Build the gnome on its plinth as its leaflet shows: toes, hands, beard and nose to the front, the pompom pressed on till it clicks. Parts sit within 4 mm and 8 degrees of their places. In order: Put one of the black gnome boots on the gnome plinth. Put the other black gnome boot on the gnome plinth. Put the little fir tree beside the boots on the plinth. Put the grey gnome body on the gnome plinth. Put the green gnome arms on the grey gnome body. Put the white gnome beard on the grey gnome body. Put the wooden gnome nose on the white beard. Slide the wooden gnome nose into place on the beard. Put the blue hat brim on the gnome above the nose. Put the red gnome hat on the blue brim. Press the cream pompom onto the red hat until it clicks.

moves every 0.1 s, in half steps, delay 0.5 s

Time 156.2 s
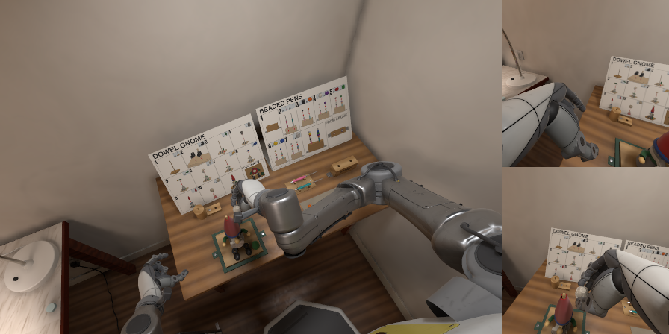C557 R475666321459591491478500598019t515530634i526565635m507566636r489545564e577654329 L424691288534577554584500446046t512492634i517407635m507453580r489456571e394621171

R501518497
hold
hold
hold
R500502496
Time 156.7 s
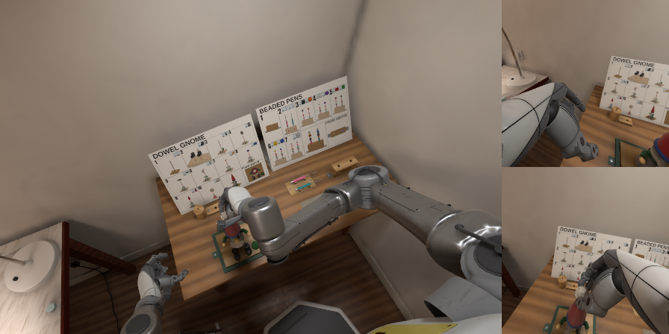C557 R466672319460591490478500597019t515530634i526565635m507566636r489545564e569656327 L424691288534577554584500446046t512492634i517407635m507453580r489456571e394621171

Rt501514497i499495499m499493497
Rt502524492i498490497m499488494
R498504496t503530489i497486496m499485493r500500498
R498508496t503530489i498486495r500501497
R498510496t503529489m499485493
R498514496t503529489
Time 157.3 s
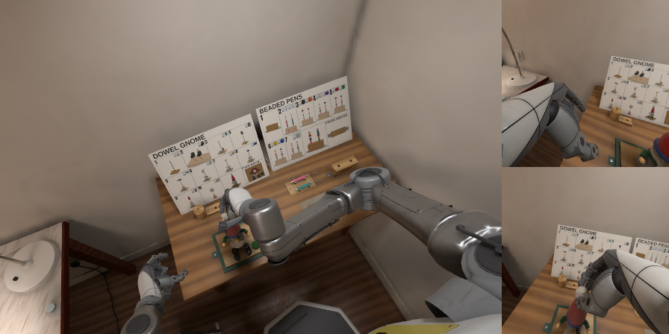C557 R466673319459591490478500597019t515530634i526565635m507566636r489545564e570657326 L424691287534577554584500446046t512492634i517407635m507453580r489456571e394621171

R498518496t503529489i497487495
R498520496t503529489r500500499
Rt503529489
R499518498499500498500t503529489i496486495
R499516498t503529490
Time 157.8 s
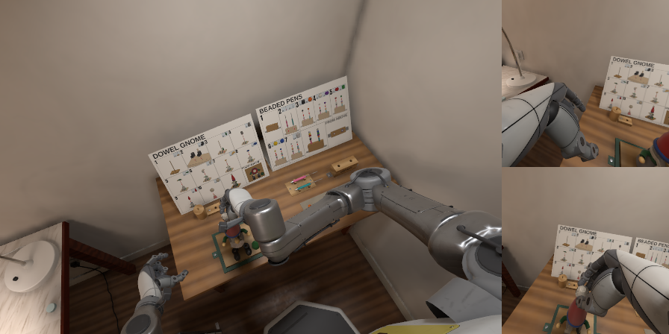C557 R466673319459591491478500597016t516532634i527564635m507566635r489546561e570657326 L425691287534577554584500446046t512492634i517407635m507453580r489456571e394621171

R498512496t503529490
R498508496t503529489
R498504496t503529489
Rt503529489
Rt503529489
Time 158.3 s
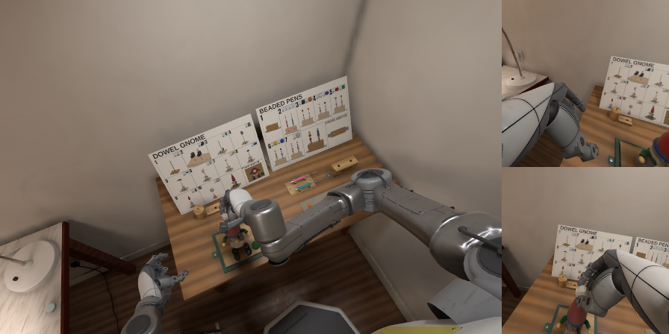C557 R466674319458590490478500597016t516532634i526564635m506565635r489546560e571657326 L425691287534577554584500446046t512492634i517407635m507453580r489456571e394621171

R500504496t503529489m500486494
Rt503529489
Rt503529489
R498502496t502522493i499489496m500489495r500501500
R498498496t501516495i499492497m500491496e505490509
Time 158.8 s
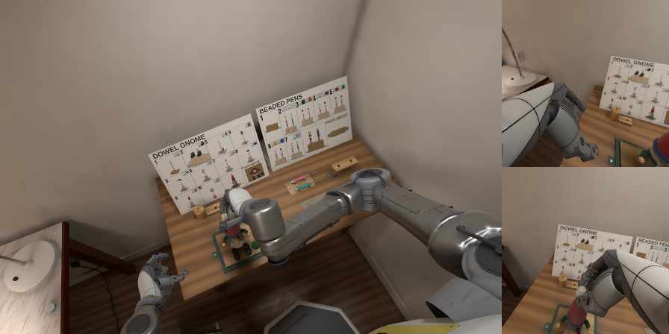C557 R466674319459591490477501597016t516532634i525564635m506565635r489546560e571657326 L424691288534577554584500446046t512492634i517407635m507453580r489456571e394621171

R498496496t501512497i499494498m500493498
R498492496t500508498i499496499m501495498
R500492496t501507498m501496498
Rt501506499i500498500m500497499r500499501
Rt501505499m500497499r500498503
hold
Rt501505499i499498499r500499503
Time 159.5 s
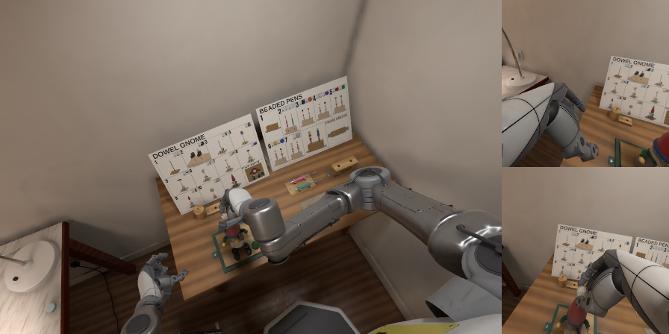C557 R466674319459591490478501597017t515532634i526565635m506566635r489547560e570657326 L424691288534577554584500446046t512492634i517407635m507453580r489456571e394621171

Rt501504499r500499503
Rt501503499m500497499
R500500496t500502500i500499500m500499500r500500501
R500504496t500501500i501500500m500501500r500501498
Rt500499500i500501500
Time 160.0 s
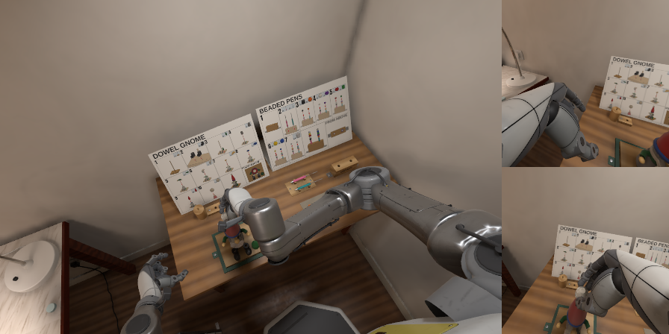C557 R466673319459591490478501597019t515531634i526565636m507566636r489545563e570656327 L424691287534577554584500446046t512492634i517407635m507453580r489456571e394621171

Ri500501500m500501500
Rt500498500i500501500m500501500
Rt500498500i500502500m500502500
Rt499495500i500507500m500507500r500499501
Rt499493500i500511500m500510500r500499504
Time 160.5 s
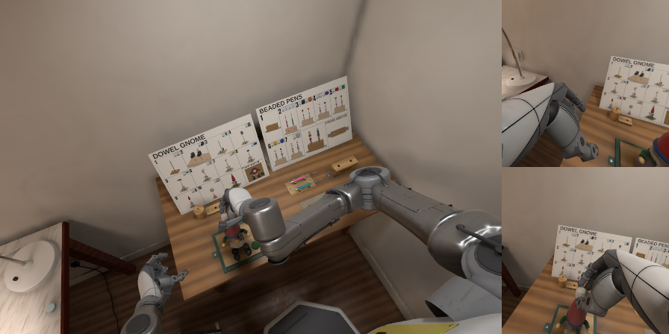C557 R466673319459591490478501597019t515530634i526565636m507567636r489545564e570656326 L424691288534577554584500446046t512492634i517407635m507453580r489456571e394621171

R504486498t499491500i500513500m500511500r500499506
R508466498t499492500i500510500m500509500r500499506
R531460504t499495500
R563468513t500499500e561482523
R589478520r500500501e594482521
R600484520e611480515
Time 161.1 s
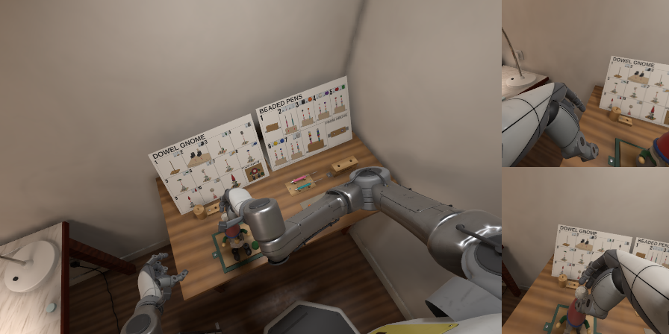C557 R466673319459591490478501597032t514525634i526572636m507574636r489544565e570657326 L424691288534577554584500446046t512492634i517407635m507453580r489456571e394621171

R599488519e616478508
R595490519e616474503
R577490514e598492486
R553490507e547574420
R533496503e507608391
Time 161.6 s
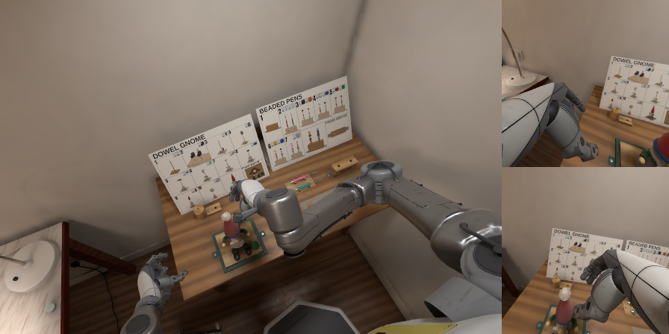C557 R478665322459591490478501598048t513518634i526582636m507583636r489543571e580654330 L424691288534577554584500446046t512492634i517407635m507453580r489456571e394621171

R518504500e498568427
hold
hold
hold
R498500496
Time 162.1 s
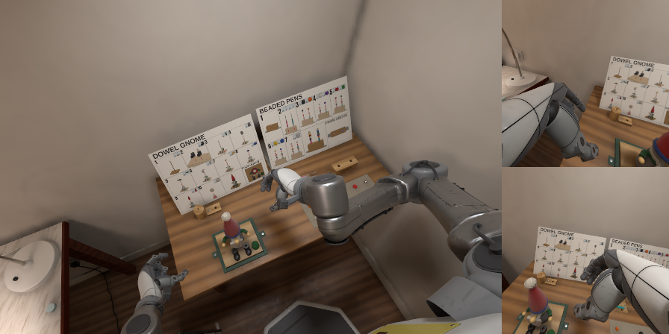C557 R500662327459591490477501597048t513519634i526582636m507583636r489543571e603657324 L424691288534577554584500446046t512492634i517407635m507453580r489456571e394621171

hold
hold
R497500495
hold
hold
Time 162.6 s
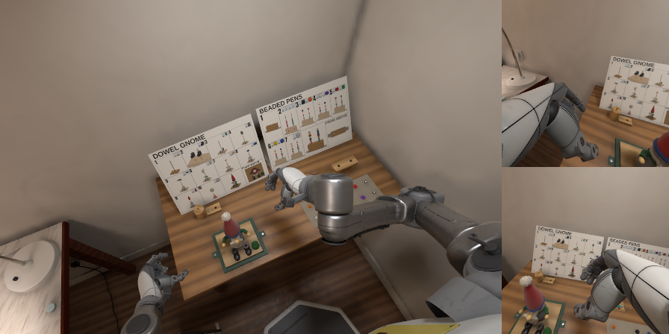C557 R503663328459591490478501597048t513519634i526582636m507583636r489543571e602665315 L424691288534577554584500446046t512492634i517407635m507453580r489456571e394621171

hold
hold
hold
hold
hold
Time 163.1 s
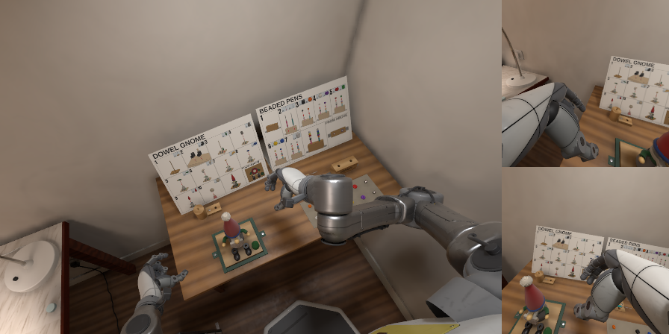C557 R503663328459591490478501597048t513519634i526582636m507583636r489543571e602666315 L424691287534577554584500446046t512492634i517407635m507453580r489456571e394621171

hold
hold
hold
hold
hold
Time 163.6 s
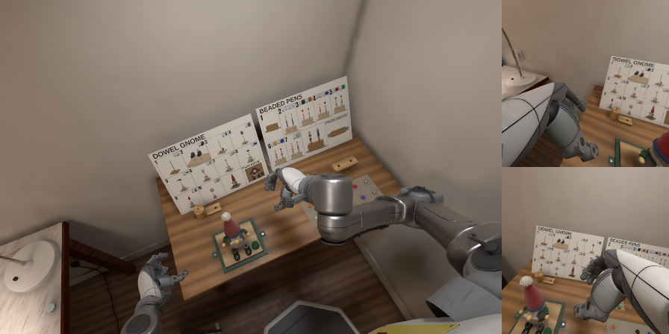C557 R503663328459591490478501597048t513519634i526582636m507583636r489543571e602666315 L424691288534577554584500446046t512492634i517407635m507453580r489456571e394621171

hold
hold
hold
hold
hold
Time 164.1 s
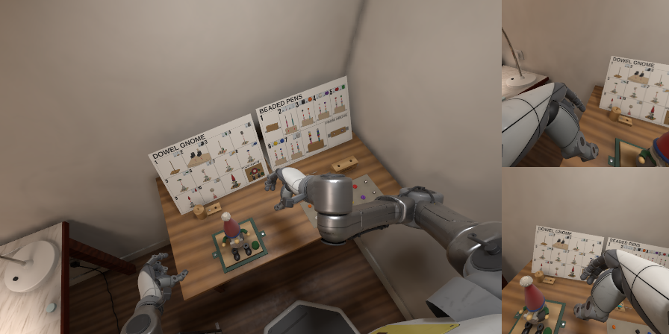C557 R503663328459591490478501597048t513519634i526582636m507583636r489543571e602666315 L424691288534577554584500446046t512492634i517407635m507453580r489456571e394621171

done
